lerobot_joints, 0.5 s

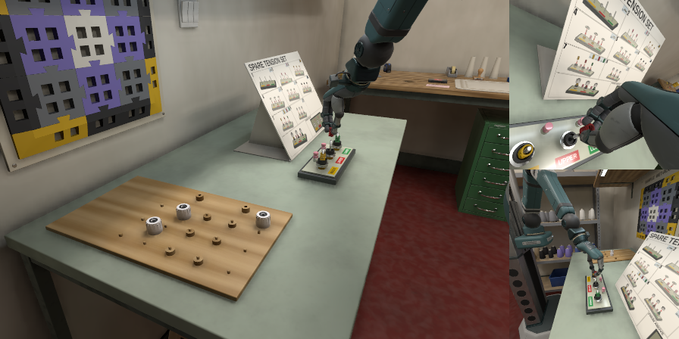R joints 54 37 107 -1 0, 419 -461 109, 0 0 -100, 59 -80 0, 5, tips 15 36 124, 24 56 125, 7 56 125. Torso joints 655. Base. Camera 316 395 375, 32 -85 -42, -93 -36 0
{"j1.pos": 53.6, "j2.pos": 37.4, "j3.pos": 107.2, "j4.pos": -1.3, "j5.pos": -0.1, "grip.pos": 6, "thumb_x.pos": 15.4, "thumb_y.pos": 35.5, "thumb_z.pos": 124.0, "index_x.pos": 24.2, "index_y.pos": 56.1, "index_z.pos": 125.2, "middle_x.pos": 6.9, "middle_y.pos": 56.0, "middle_z.pos": 125.3, "t1.pos": 654.9, "forward.pos": 0.0, "left.pos": 0.0, "turn_left.pos": 0.0}

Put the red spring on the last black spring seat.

{"j1.pos": 53.9, "j2.pos": 40.6, "j3.pos": 107.1, "j4.pos": -4.4, "j5.pos": -0.3, "grip.pos": 0, "thumb_x.pos": 16.3, "thumb_y.pos": 41.2, "thumb_z.pos": 122.9, "index_x.pos": 23.2, "index_y.pos": 53.4, "index_z.pos": 124.8, "middle_x.pos": 6.5, "middle_y.pos": 53.4, "middle_z.pos": 124.8, "t1.pos": 654.9, "forward.pos": -0.1, "left.pos": 0.0, "turn_left.pos": 0.0}
